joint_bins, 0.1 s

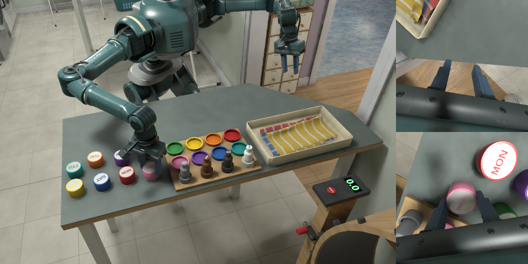R joints 91 80 -95 89 -90 87 -94, 419 -507 40, -1 -1 -100, -97 -23 1, 50. L joints 95 36 -83 91 83 -91 -38, 544 158 144, 24 -1 -97, -97 5 -25, 39. Torso joints 293. Base. Camera 1006 -916 822, -50 55 -67, 75 66 -2

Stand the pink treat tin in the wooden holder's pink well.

131 128 131 128 128 134 128 105 128 128 128 128 128 128 128 90 128 128 128 128
